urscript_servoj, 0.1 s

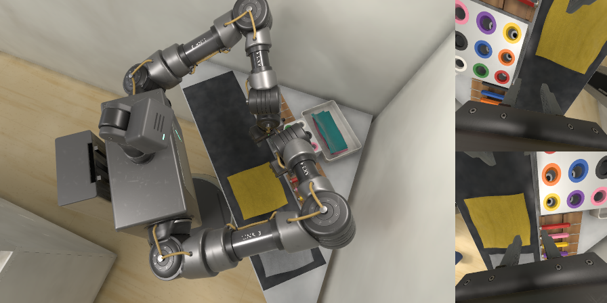R joints 112 7 -110 112 -67 14 89, 448 -57 942, 0 -1 -100, 97 24 0, 40. L joints 112 10 -108 120 -67 11 123, 415 74 941, 0 0 -100, -97 -24 0, 40. Torso joints 692. Base. Camera 233 -323 1969, 4 35 -93, 97 -24 -6
servoj([1.9491, 0.1287, -1.9150, 1.9465, -1.1685, 0.2423, 1.5604]) # right
rq_move(162) # right
servoj([1.9532, 0.1705, -1.8932, 2.1006, -1.1653, 0.1999, 2.1540]) # left
rq_move(162) # left
set_torso([0.692])
set_base([0.000, 0.000, 0.0000])

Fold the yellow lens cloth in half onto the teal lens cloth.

servoj([1.9493, 0.1277, -1.9145, 1.9474, -1.1686, 0.2417, 1.5622]) # right
servoj([1.9536, 0.1709, -1.8921, 2.1019, -1.1653, 0.2003, 2.1509]) # left
set_base([0.000, 0.000, -0.1023])
